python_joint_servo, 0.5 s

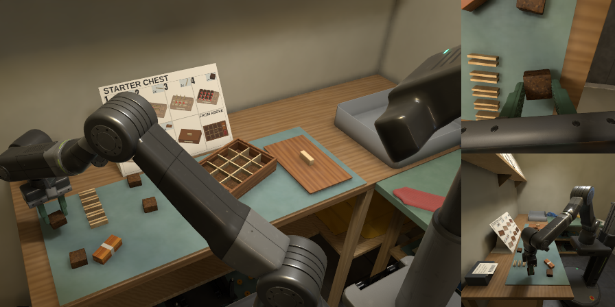R joints -41 59 53 0 68 29, 604 382 923, 0 0 -100, -20 98 0, 39. Torso joints 485. Base. Camera -312 363 1741, 69 -40 -60, -48 -88 2
arm.servo_j([-0.710, 1.033, 0.921, 0.000, 1.186, 0.507])
arm.gripper.move(0.039)
torso.move(0.485)
base.move(0.000, 0.000, 0.000)

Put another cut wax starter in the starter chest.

arm.servo_j([-0.545, 0.895, 1.096, 0.002, 1.150, 0.322])
arm.gripper.move(0.029)
